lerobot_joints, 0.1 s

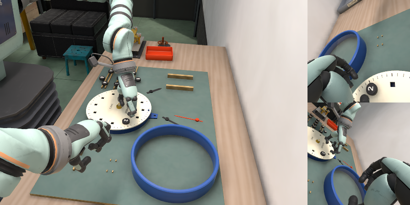R joints 67 98 -70 104 -39 46 95, 490 -310 172, 15 27 -95, 45 84 31, 17, tips 14 18 90, 14 60 92, 5 37 62. L joints 91 35 -85 96 85 -54 53, 485 -60 71, -12 1 -99, -62 78 8, 21, tips 13 -16 90, 14 -63 91, 5 -37 62. Torso joints 215. Base. Camera 621 -597 520, -8 79 -60, 99 12 3
{"right_j1.pos": 67.5, "right_j2.pos": 97.5, "right_j3.pos": -70.3, "right_j4.pos": 104.1, "right_j5.pos": -39.0, "right_j6.pos": 45.6, "right_j7.pos": 95.1, "right_grip.pos": 21, "right_thumb_x.pos": 13.6, "right_thumb_y.pos": 18.4, "right_thumb_z.pos": 90.3, "right_index_x.pos": 14.0, "right_index_y.pos": 59.6, "right_index_z.pos": 91.9, "right_middle_x.pos": 5.1, "right_middle_y.pos": 36.8, "right_middle_z.pos": 62.0, "left_j1.pos": 91.3, "left_j2.pos": 34.8, "left_j3.pos": -85.2, "left_j4.pos": 95.9, "left_j5.pos": 84.7, "left_j6.pos": -54.4, "left_j7.pos": 53.1, "left_grip.pos": 26, "left_thumb_x.pos": 13.0, "left_thumb_y.pos": -16.3, "left_thumb_z.pos": 90.4, "left_index_x.pos": 13.6, "left_index_y.pos": -62.5, "left_index_z.pos": 91.4, "left_middle_x.pos": 5.1, "left_middle_y.pos": -37.0, "left_middle_z.pos": 62.1, "t1.pos": 215.2, "forward.pos": 0.0, "left.pos": 0.0, "turn_left.pos": 0.0}

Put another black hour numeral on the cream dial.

{"right_j1.pos": 67.6, "right_j2.pos": 97.4, "right_j3.pos": -70.4, "right_j4.pos": 104.1, "right_j5.pos": -39.2, "right_j6.pos": 45.5, "right_j7.pos": 95.4, "right_grip.pos": 21, "right_thumb_x.pos": 13.1, "right_thumb_y.pos": 18.1, "right_thumb_z.pos": 90.3, "right_index_x.pos": 13.5, "right_index_y.pos": 60.2, "right_index_z.pos": 92.0, "right_middle_x.pos": 5.1, "right_middle_y.pos": 36.9, "right_middle_z.pos": 61.9, "left_j1.pos": 89.2, "left_j2.pos": 41.9, "left_j3.pos": -82.1, "left_j4.pos": 98.7, "left_j5.pos": 97.6, "left_j6.pos": -52.7, "left_j7.pos": 26.4, "left_grip.pos": 26, "left_thumb_x.pos": 13.1, "left_thumb_y.pos": -15.9, "left_thumb_z.pos": 90.4, "left_index_x.pos": 13.3, "left_index_y.pos": -62.5, "left_index_z.pos": 91.3, "left_middle_x.pos": 5.2, "left_middle_y.pos": -37.1, "left_middle_z.pos": 61.8, "t1.pos": 215.2, "forward.pos": -0.1, "left.pos": -0.1, "turn_left.pos": 0.0}
